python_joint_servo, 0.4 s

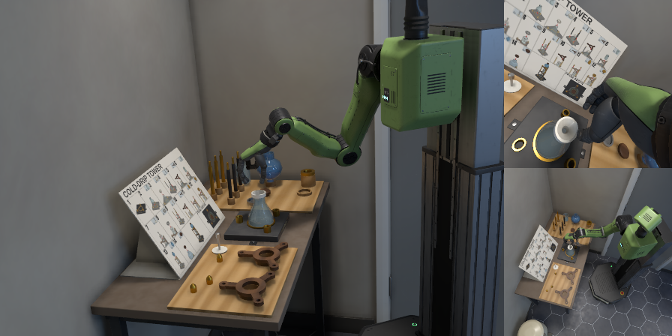R joints 6 22 124 -100 40, 462 -297 159, 0 0 -100, 81 -59 0, 38, tips 15 20 125, 24 73 125, 7 73 125, -10 40 66. Torso joints 702. Base. Camera 894 1344 780, -24 -92 -32, -96 28 -8
arm.servo_j([0.100, 0.392, 2.163, -1.746, 0.692])
arm.gripper.move(0.038)
arm.move_thumb(0.015, 0.020, 0.125)
arm.move_index(0.024, 0.073, 0.125)
arm.move_middle(0.007, 0.073, 0.125)
arm.move_ring(-0.010, 0.040, 0.066)
torso.move(0.702)
base.move(0.000, 0.000, 0.000)

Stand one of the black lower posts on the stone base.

arm.servo_j([0.210, 0.505, 2.053, -1.857, 0.907])
arm.gripper.move(0.025)
arm.move_thumb(0.016, 0.031, 0.123)
arm.move_index(0.023, 0.066, 0.124)
arm.move_middle(0.006, 0.067, 0.124)
arm.move_ring(-0.010, 0.040, 0.065)
